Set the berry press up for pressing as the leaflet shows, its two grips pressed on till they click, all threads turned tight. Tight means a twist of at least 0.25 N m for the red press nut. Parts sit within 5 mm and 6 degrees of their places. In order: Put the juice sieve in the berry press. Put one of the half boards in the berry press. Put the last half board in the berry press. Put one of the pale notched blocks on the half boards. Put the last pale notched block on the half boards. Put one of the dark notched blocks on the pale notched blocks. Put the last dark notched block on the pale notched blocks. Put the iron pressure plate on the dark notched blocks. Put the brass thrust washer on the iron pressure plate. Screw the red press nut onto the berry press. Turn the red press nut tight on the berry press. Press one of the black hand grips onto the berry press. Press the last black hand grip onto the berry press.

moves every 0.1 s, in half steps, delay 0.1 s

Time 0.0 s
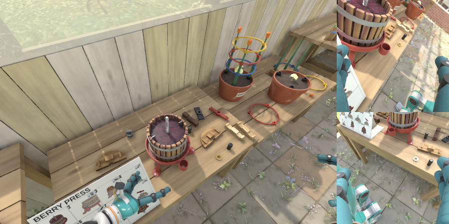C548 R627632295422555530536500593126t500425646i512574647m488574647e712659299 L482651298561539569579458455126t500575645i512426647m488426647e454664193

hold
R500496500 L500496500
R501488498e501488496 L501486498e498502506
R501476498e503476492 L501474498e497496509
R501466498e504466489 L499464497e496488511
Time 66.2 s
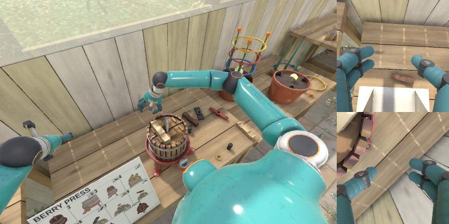C548 R471659396460590516411458515048t500467646i512532647m488532647e569605381 L399622324465577554584500554056t500537645i512464646m488463647e415583218

R478512540501536552500e549538509
R481504531497530554500e552532509
R485496522495522557500e554528505
R492488519495512557500e555524504
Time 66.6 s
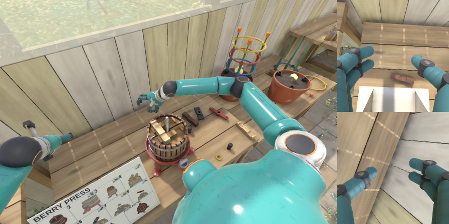C548 R466660403433569527439428533048t500467646i512532647m488532647e579612383 L399622324465577554584500554056t500537645i512464646m488463647e415584218

R500476522501502552500e555512504
R511474529511492544500e551502503
R523470537524482536500e551490503
R534468540535472524500e547476503
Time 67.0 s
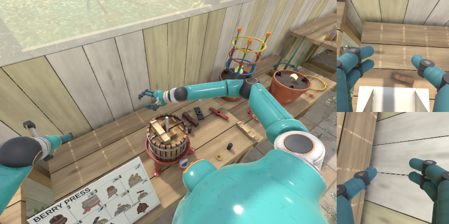C548 R468653409413541527465410524048t500467646i512532647m488532647e591612383 L399622324465577554584500554056t500537645i512464646m488463647e415583217

R547482537541466511500e545470501
R560492529542460502500e544466499
R575512517539456492500
R593534509532456481500
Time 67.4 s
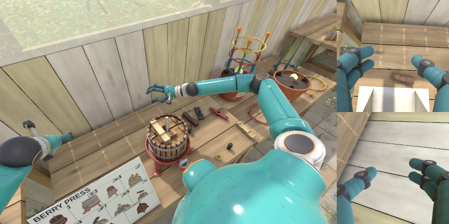C548 R481652414407534511465407487048t500467646i512532647m488532647e600606383 L399622324465577554584500554056t500537645i512464646m488463647e415583217

R609550506526456472500e543466493
R626560503520456463500e544472491
R644572501516460455500e543474490
R660572502509464451500e539472488
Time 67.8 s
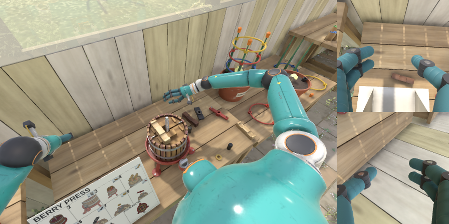C548 R508666415418557490451422460048t500467646i512532647m488532647e610599381 L399623324465577554584500554056t500537645i512464646m488463647e415584218

R671568504503470446500e535472487
R681562504498474443500e532476488
R689554502496478442500e532480488
R689538502494484441500e532480485
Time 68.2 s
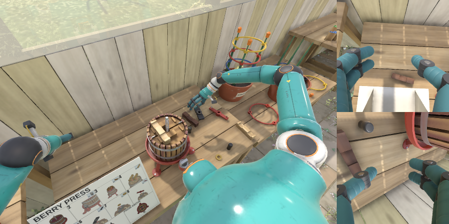C548 R548680415451584476433446449048t500467646i512532647m488532647e618594378 L399623324465577554584500554056t500537645i512464646m488463647e415584218

R684524499493490442500
R676512496491494446500
R664504493489496449500
R648494492488498453500
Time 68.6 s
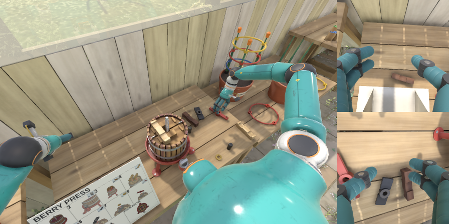C548 R588683413488594468419472448048t500467646i512532647m488532647e625591375 L399622324465577554584500554056t500537645i512464646m488463647e415583218

R632488490490500457500
R613484490491502463500
R592482489492502468500
R574484490494502474500
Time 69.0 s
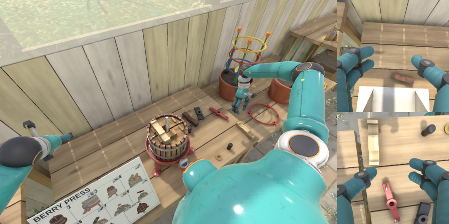C548 R614679411514591462413492451048t500467646i512532647m488532647e628589373 L399622324465577554584500554056t500537645i512464646m488463647e415583218

R554488491496502481500
R535492495496500488500
R518494498497500493500
hold
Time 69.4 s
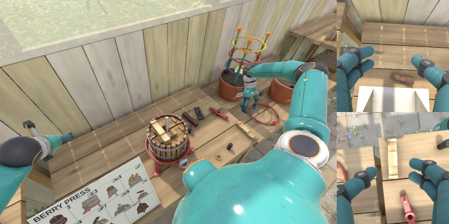C548 R623677409523588459413500452048t500467646i512532647m488532647e629588372 L399622324465577554584500554056t500537645i512464646m488463647e415583218

hold
hold
R498520499
R498540499
R500560500
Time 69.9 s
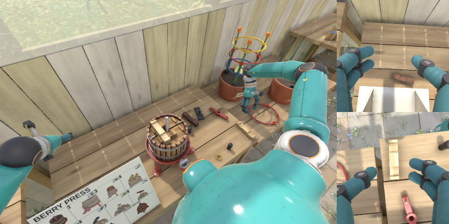C548 R623680409523588459412500452048t500467646i512532647m488532647e628590373 L399622324465577554584500554056t500537645i512464646m488463647e415583218

R499572502
R500578500
R500574500
R500558500
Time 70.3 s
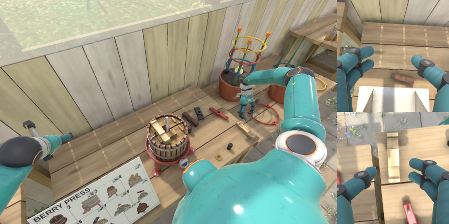C548 R623695409523588459412500452048t500467646i512532647m488532647e624599377 L399622324465577554584500554056t500537645i512464646m488463647e415583218

R500540500
R500520500
hold
hold
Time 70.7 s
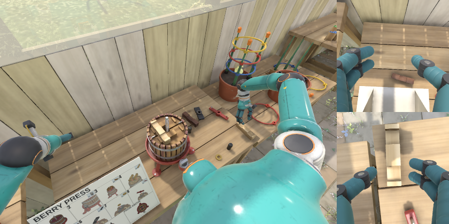C548 R623702409523588459413500452048t500467646i512532647m488532647e622603377 L399622324465577554584500554056t500537645i512464646m488463647e415583218

hold
R503520492
R507540486
R508546484
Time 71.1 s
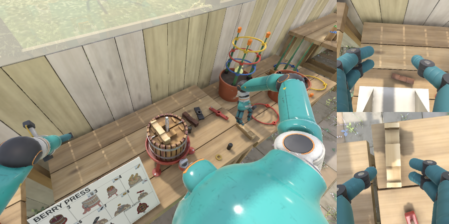C548 R624707407523588459413500451048t500467646i512532647m488532647e622605377 L399622324465577554584500554056t500537645i512464646m488463647e415583218

R508542488t500503500i500497500m500497500
R506540492t500507498i500495499m500495499
R503536492t500502500i500498500m500498500
R502522494t500508498i500494499m500494499
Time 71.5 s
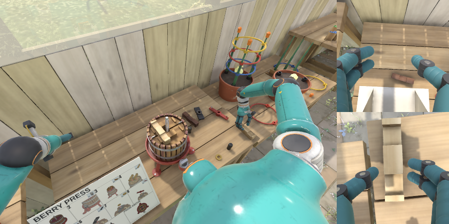C548 R625715405523588459413500451041t500471645i512529646m488529646e621611378 L399622324465577554584500554056t500537645i512464646m488463647e415583218

Rt500498501i500500501m500501501
Rm500501500
Rt500502501i500497500m500497500
Rt500508500i500492500m500492500
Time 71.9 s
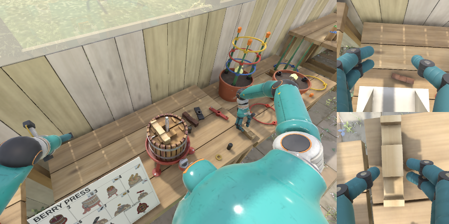C548 R625716405523588459413500451040t500471646i512528647m488528646e621611378 L399622324465577554584500554056t500537645i512464646m488463647e415583218

Rt500507498i500494499m500495499
Rt500502500i500498500m500498500
Rm500495500
Rt500499500m500496500
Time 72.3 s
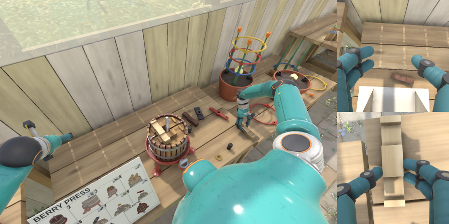C548 R625716405523588459413500451030t500476645i512523647m488523646e621611378 L399622324465577554584500554056t500537645i512464646m488463647e415583218

Rt500499500m500499500
Rt500511497i500492498m500494498
Rt500521492i500485495m500487495
Rt500527489i500480493m500481493
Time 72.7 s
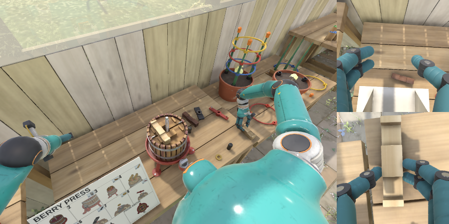C548 R625716405523588459413500451026t500478645i512522646m488521646e621611378 L399622324465577554584500554056t500537645i512464646m488463647e415583218

R500496500t500524489
R500484500t500524490i500480493m500480493
R501468503
R501458503
